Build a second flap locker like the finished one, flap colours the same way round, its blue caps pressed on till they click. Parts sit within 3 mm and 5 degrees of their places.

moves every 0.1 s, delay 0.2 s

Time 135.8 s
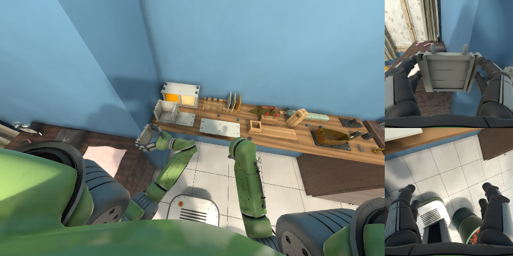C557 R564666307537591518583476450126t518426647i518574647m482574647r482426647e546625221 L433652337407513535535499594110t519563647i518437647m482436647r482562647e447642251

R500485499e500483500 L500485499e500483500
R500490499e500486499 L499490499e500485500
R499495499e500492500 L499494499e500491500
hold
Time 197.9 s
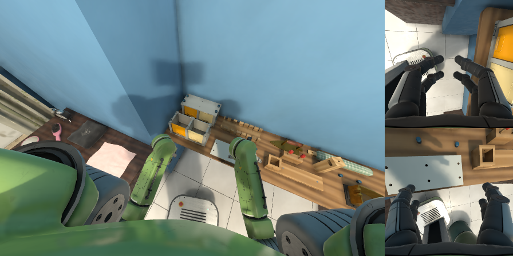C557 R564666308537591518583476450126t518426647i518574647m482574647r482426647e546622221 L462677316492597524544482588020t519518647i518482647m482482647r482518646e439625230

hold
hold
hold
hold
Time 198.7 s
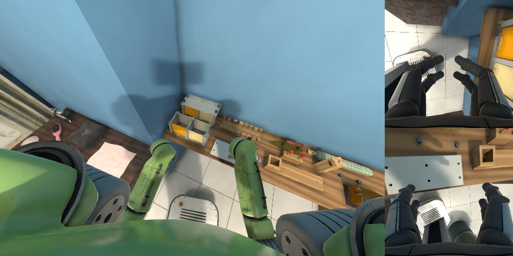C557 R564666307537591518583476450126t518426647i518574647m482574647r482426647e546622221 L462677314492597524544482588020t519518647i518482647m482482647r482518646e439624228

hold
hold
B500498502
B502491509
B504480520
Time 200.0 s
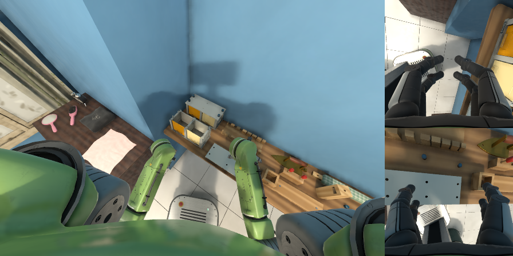C557 R564666308537591518583476450126t518426647i518574647m482574647r482426647e550622222 L462677315492597524544481588020t519518647i518482647m482482647r482518646e442625228

B514444556
B513449551
B511456544
B508463537
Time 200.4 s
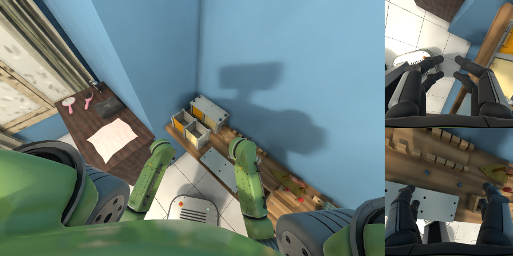C557 R564666308537591518583476450126t518426647i518574647m482574647r482426647e548622222 L461677315492597524544482588020t519518647i518482647m482482647r482518646e440625228

B506472528
B504482518
B502492508
hold
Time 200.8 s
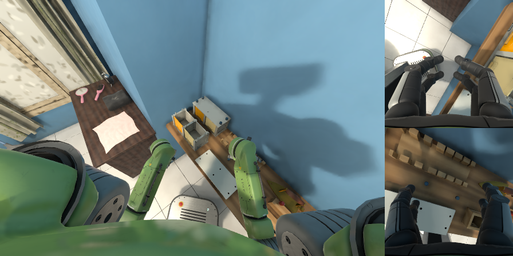C557 R563666307537591518583476450126t518426647i518574647m482574647r482426647e545622221 L460677315492597524544482588020t519518647i518482647m482482647r482518646e438625228

hold
hold
hold
hold
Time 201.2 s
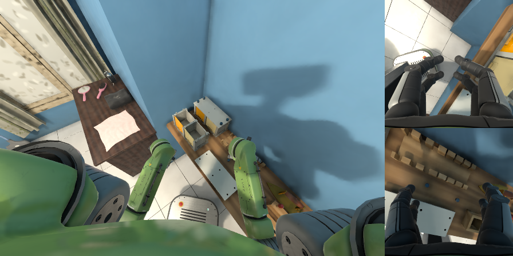C557 R564666307537591518583476450126t518426647i518574647m482574647r482426647e547622220 L462677315492597524544482588020t519518647i518482647m482482647r482518646e439625228

hold
hold
hold
hold
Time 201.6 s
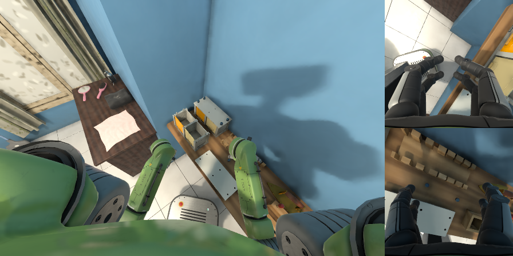C557 R564666307537591518583476450126t518426647i518574647m482574647r482426647e546622220 L461677315492597524544482588020t519518647i518482647m482482647r482518646e438625228

R496502499499497501500 Le500494500
R493505497498493502500
R489508496496488502500
R486511495495485503500
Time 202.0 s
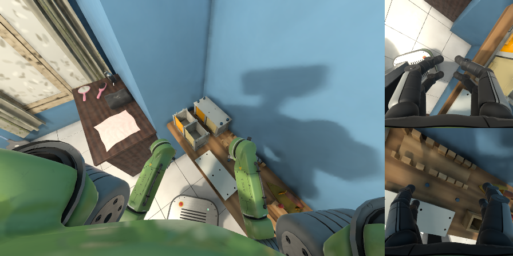C557 R563667307536592518585476453126t518426647i518574647m482574647r482426647e547622220 L462678315492597524544482588020t519518647i518482647m482482647r482518646e439624228

R485511495494484504500
R485511495494484504500
R484511495495484503500
R484511495495484503500
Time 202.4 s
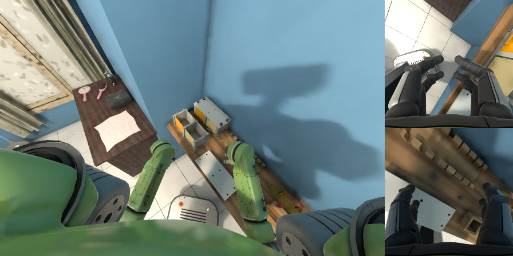C557 R557672305527594518594478474126t518426647i518574647m482574647r482426647e547622218 L462678315492597524544482588020t519518647i518482647m482482647r482518646e438624228

R485511495494484504500
R485511495494484504500
R484511495495485504500
R484511495495484504500
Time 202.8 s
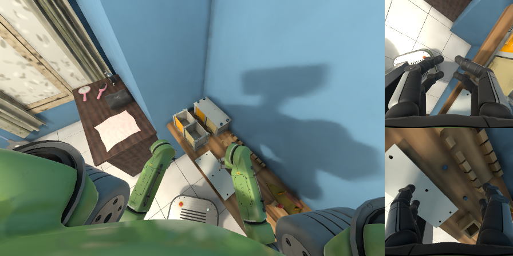C557 R550677303519597515598481500126t518426647i518574647m482574647r482426647e547622218 L462678315492597524544482588020t519518647i518482647m482482647r482518646e439624228

R485512495494484504500
R485512495494484504500
R484511495494484504500
R484511496495484504500
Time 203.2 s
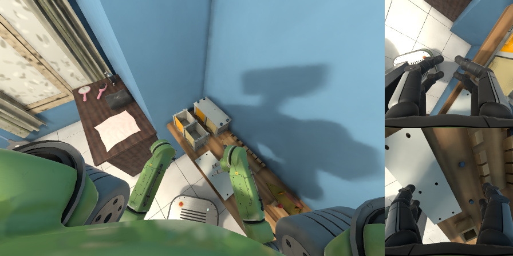C557 R543683301510599510596488525126t518426647i518574647m482574647r482426647e548622219 L462678315492597524544482588020t519518647i518482647m482482647r482518646e439624228

R484511496495484503500
R485511495495485503500
R488508496495488503500
R491506497496491503500
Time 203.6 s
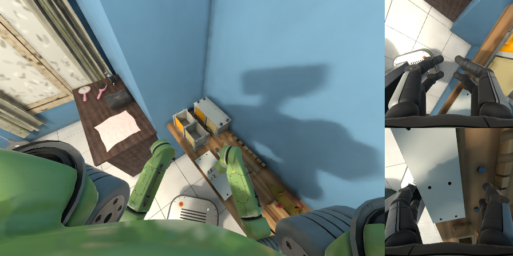C557 R536688299504600504588495548126t518426647i518574647m482574647r482426647e548623221 L462678315492597524544482588020t519518647i518482647m482482647r482518646e439624228

R495503499
R499501499
hold
hold
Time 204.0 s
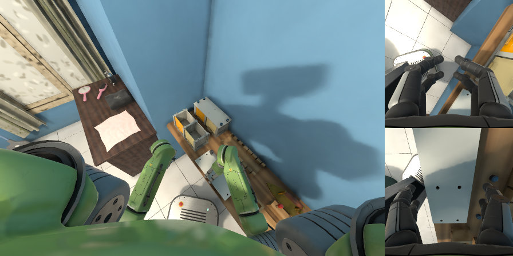C557 R532690298500600500582500557126t518426647i518574647m482574647r482426647e548623223 L462678315492597524544482588020t519518647i518482647m482482647r482518646e439624228

hold
hold
R500510500
R500519500
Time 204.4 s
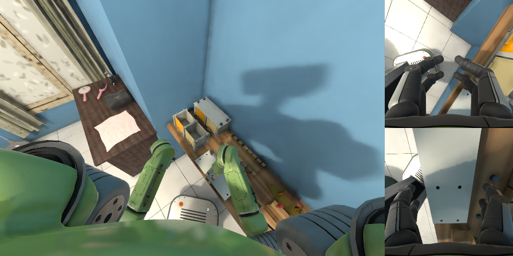C557 R532690298500600500582500557126t518426647i518574647m482574647r482426647e548623223 L462678315492597524544482588020t519518647i518482647m482482647r482518646e439624228

R500522501
R501520501501500500500
R500513500
hold
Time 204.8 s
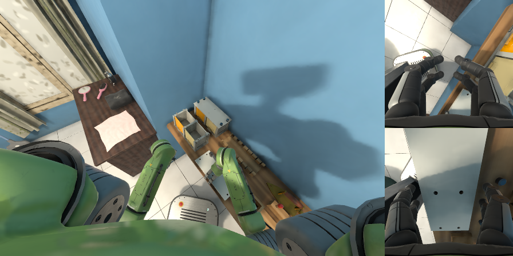C557 R532699298500600500582500557126t518426647i518574647m482574647r482426647e548626224 L462678315492597524544482588020t519518647i518482647m482482647r482518646e439624228

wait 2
Rt500505500i500495500m500495500r500505500
hold
Rt500504500i500496500m500496500r500504500
Rt500503500i500496500m500496500r500504500
Rt500503500i500496500m500496500r500504500
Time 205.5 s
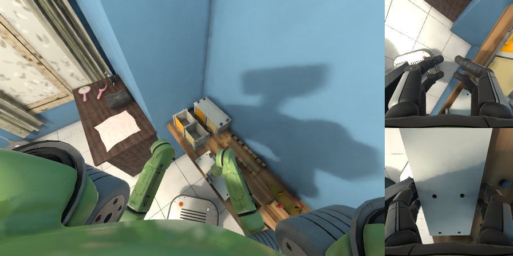C557 R532700298500600500582500557120t518432647i518568647m482568647r482432647e548627223 L462678315492597524544482588020t519518647i518482647m482482647r482518646e439624228

Rt500503500i500496500m500496500r500504500
Rt500502501i500496501m500496501r500505501
Rt500510502i500484503m500484503r500517503
Rt500518504i500472504m500472504r500528504
Rt500520503i500469503m500468503r500532503
Rm500469503
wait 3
R500495500
R500487500
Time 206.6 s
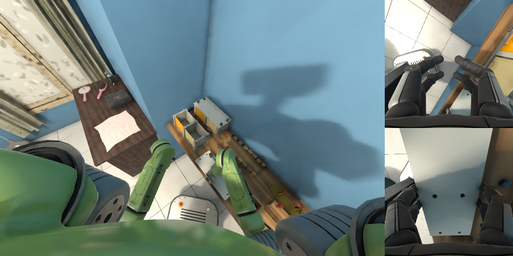C557 R532700298500600500582500557114t518434647i518565647m482565647r482435647e548627223 L462678315492597524544482588020t519518647i518482647m482482647r482518646e439624228

R500475500
R500464499
R500458500
R500457500e500491501
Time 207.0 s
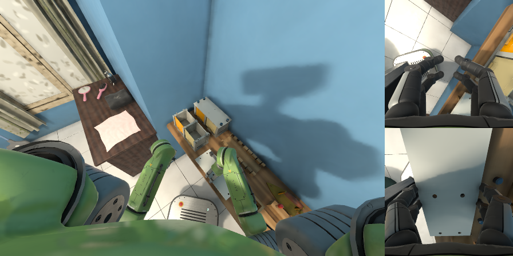C557 R532690298500600501582500557114t518434647i518564647m482565647r482435647e548624222 L462678315492597524544482588020t519518647i518482647m482482647r482518646e439624228

R498457503e499493506
R495457508
R490463518
R483473530
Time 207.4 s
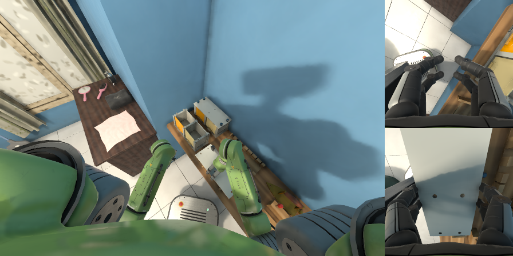C557 R532672300500600501582499557114t518434647i518564647m482565647r482435647e547620225 L462679315492597524544482588020t519518647i518482647m482482647r482518646e439624228

R479481539
R477485543
R476488543
R476490544
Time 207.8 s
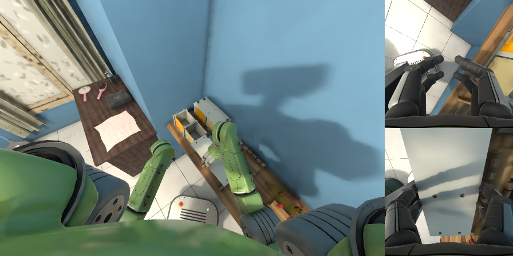C557 R524663315501600500582500557114t518434647i518564647m482565647r482435647e543616242 L462679315492597524544482588020t519518647i518482647m482482647r482518646e439624228

R476492544
R476495543
R476499543
R476502543
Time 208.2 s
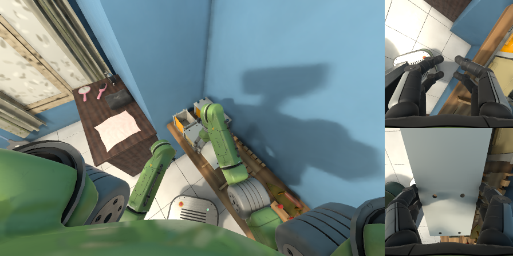C557 R513660334501600499582500557114t518434647i518564647m482565647r482435647e536613263 L462679314492597524544482588020t519518647i518482647m482482647r482518646e439624228

R476505544
R477508543
R477510543
R476510543
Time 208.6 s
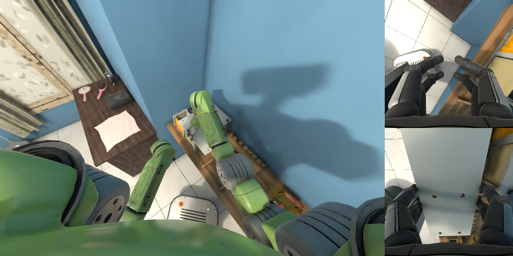C557 R503663353501600499582500557114t518434647i518564647m482565647r482435647e529609282 L462679314492597524544482588020t519518647i518482647m482482647r482518646e439624227

R479509538
R484507528
R491504517
R497501507
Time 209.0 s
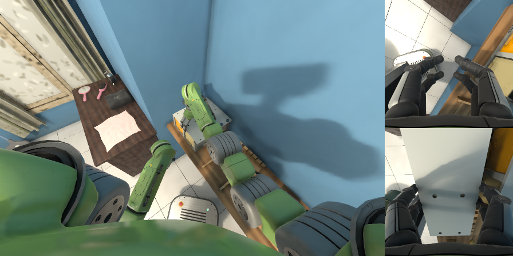C557 R495667369501600499582500557114t518434647i518564647m482565647r482435647e522600297 L462679314492597524544482588020t519518647i518482647m482482647r482518646e439624227

hold
hold
R501499498501500500500
hold
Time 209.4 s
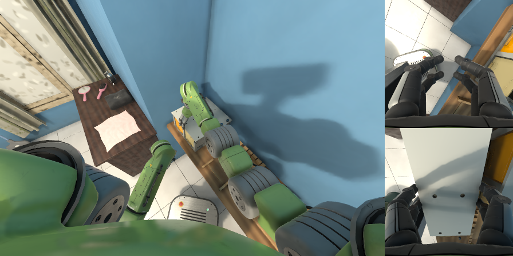C557 R494668372500600500582500557114t518434647i518564647m482565647r482435647e521599299 L462679314492597524544482588020t519518647i518482647m482482647r482518646e439624227

hold
hold
hold
R502498498
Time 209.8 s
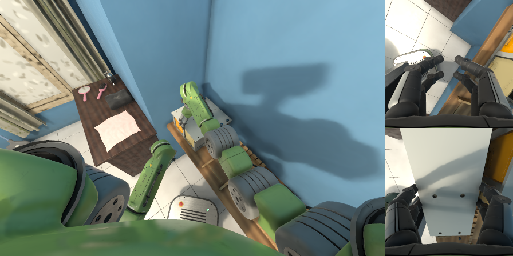C557 R494668372501600501582499557114t518434647i518564647m482565647r482435647e521600299 L462679314492597524544482588020t519518647i518482647m482482647r482518646e439624227

hold
hold
hold
R501501498
R501504498501500501500
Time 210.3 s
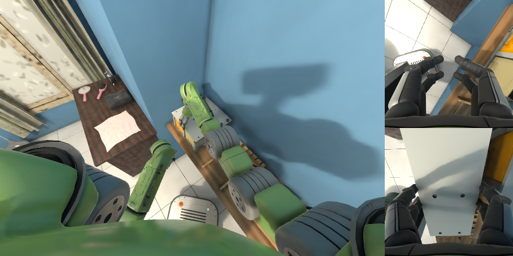C557 R494668372501600501582499557114t518434647i518564647m482565647r482435647e521600299 L462679314492597524544482588020t519518647i518482647m482482647r482518646e439624227

R501505498r500533503
R501505498
R501504499
R501504499
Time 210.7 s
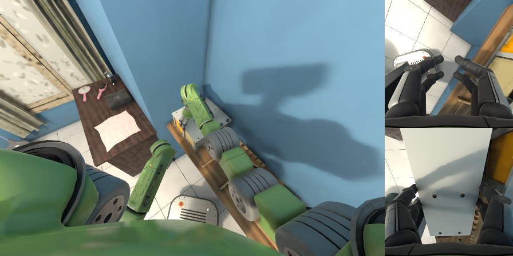C557 R494670371500600501582499557114t518434647i518565647m482565647r482435647e521601298 L462679314492597524544482588020t519518647i518482647m482482647r482518646e439624227

R501505499
R501506498
R501504498
R501502499
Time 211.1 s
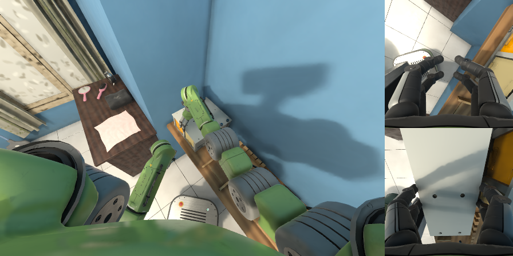C557 R494673371500600501582499557114t518434647i518565647m482565647r482435647e521602298 L462679314492597524544482588020t519518647i518482647m482482647r482518646e439624227

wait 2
R501499498
hold
R501500498t500514502i500477503m500477503r500524503
Rt500505501i500492502m500492502r500508502
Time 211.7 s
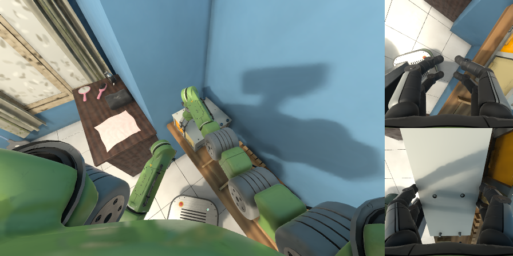C557 R494674371500600501582500557115t518434647i518565647m482565647r482434647e521603299 L462679314492597524544482588020t519518647i518482647m482482647r482518646e439624227

Rt500499500i500501500m500501500r500499500
Rt500499500i500501500m500501500r500499500
Rt500498500i500502500m500502500r500498500
Rt500498500i500502500m500502500r500498500
R501499499t500495500i500505500m500505500r500495500
Rt500495500i500505500m500505500r500495500
Ri500504500m500504500
hold
Ri500501500
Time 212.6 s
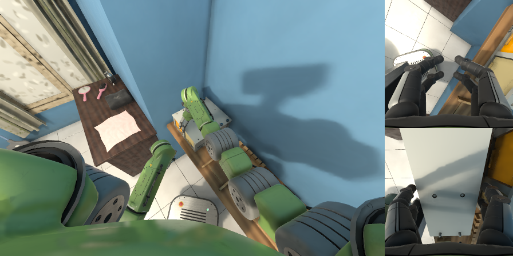C557 R494674371500600501582499557126t518426647i518573647m482573647r482426647e521603299 L462679314492597524544482588020t519518647i518482647m482482647r482518646e439624227

hold
R501496499
R501482499
R501470499
R500477498
R500491498
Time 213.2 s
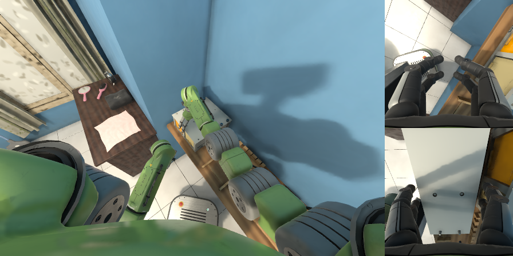C557 R494669372500600502582499557126t518426647i518574647m482574647r482426647e521601298 L462679314492597524544482588020t519518647i518482647m482482647r482518646e439624227

hold
R501499499
hold
R502499498500501500500t500503500i500497500m500497500r500503500
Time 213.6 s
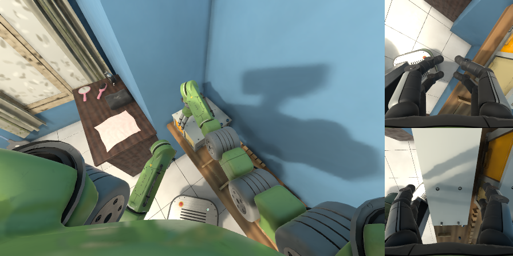C557 R494666372500600501582499557126t518426647i518574647m482574647r482426647e521600298 L462679314492597524544482588020t519518647i518482647m482482647r482518646e439624227

R505497496502503500500t500508500i500491500m500492500r500508500
R510496492504506499500t500511500i500489500m500489500r500512500
R515495487505509499500t500510499i500489499m500489499r500511499
R519493483506512499500t500508499i500490499m500490499r500511499
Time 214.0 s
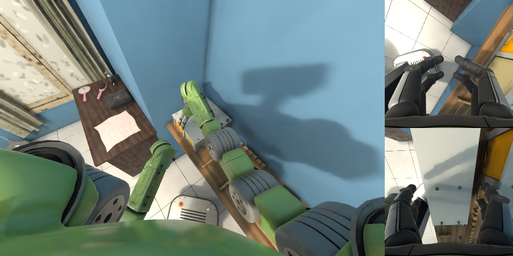C557 R494665371500600502583499555124t518430647i518570647m482570647r482430647e522601297 L462679314492597524544482588020t519518647i518482647m482482647r482518646e439624227

R520492482507513499500t500506500i500489500m500489500r500511500
R520492482507513499500t500505500i500488500m500488500r500512500
R520492483507513498500t500506500i500488500m500488500r500513500
R520493483507513498500t500507500i500488500m500488500r500512500
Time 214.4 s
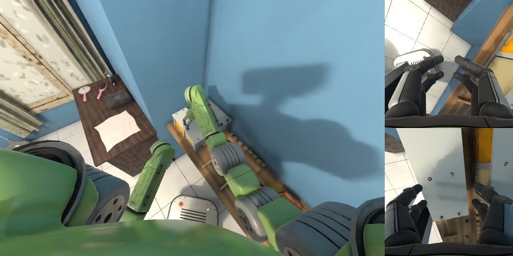C557 R502663365502599512591493540098t518442647i518556646m482556646r482445646e527610286 L462679314492597524544482588020t519518647i518482647m482482647r482518646e439624227

R520493483507513498500t500508500i500488500m500488500r500512500
R520494483507513498500t500509500i500488500m500488500r500512500
R520495483507513499500t500509500i500488500m500488500r500512500
R520497483507512499500t500509500i500488500m500488500r500512500
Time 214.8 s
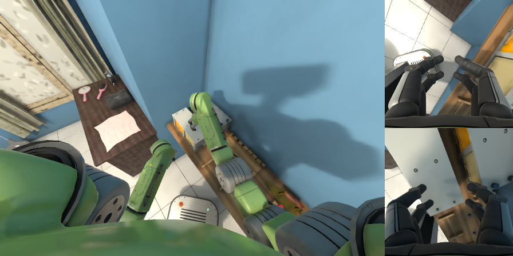C557 R511659358509597523597487518072t518451647i518539647m482539647r482461647e532617271 L462679314492597524544482588020t519518647i518482647m482482647r482518646e439624228

R520498483507513498500t500510500i500489500m500489500r500506500
R519500483507513498500t500512500i500495500m500495500r500505500
R519502483507513498500t500512500i500496500m500496500r500504500
R520504483507513498500t500505500r500501500
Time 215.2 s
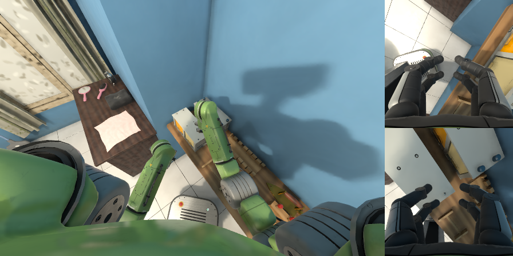C557 R519658352514594530599485500050t518462647i518527647m482527647r482473647e535621263 L462679314492597524544482588020t519518647i518482647m482482647r482518646e439624228

R519506483507513499500t500504499i500490498m500490498r500509498
R519509483507513499500t500503500i500499500m500499500r500501500
R520510484507513498500t500504499i500496499m500496499r500504499
R520511484507513498500t500511497i500489496m500490496r500512496
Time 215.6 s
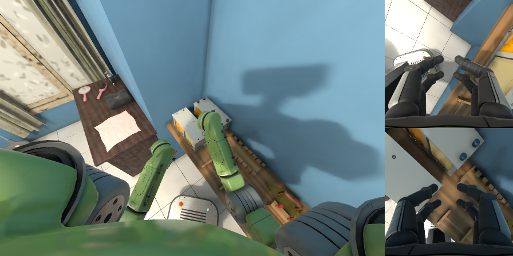C557 R528660344524590538596484477032t518472646i518520646m482520646r482479646e540627250 L462679315492597524544482588020t519518647i518482647m482482647r482518646e439624228

R519514483507513499500t500502501i500503501m500503501r500498501
R519515484508513498500t500499501
R520517484508513498500
R520519484507513499500
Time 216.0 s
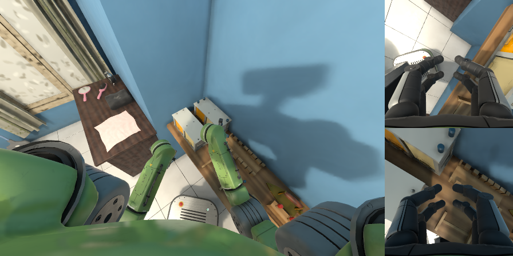C557 R537665337533585541589486457022t518479646i518517645m482517645r482483645e543631240 L462679315492597524544482588020t519518647i518482647m482482647r482518646e439624228

R520520484507513499500
R519520484507513498500
R519520484507513498500
R519520483507513499500
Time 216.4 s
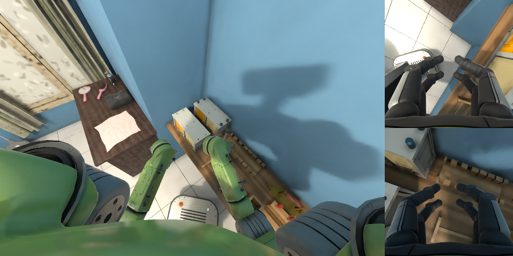C557 R546673330543579543579490439031t518476646i518523647m482523647r482477647e547634231 L462679315492597524544482588020t519518647i518482647m482482647r482518646e439624228

R519520484508513499500
R518519485508513499500
R515516487506510499500
R511511491504507499500
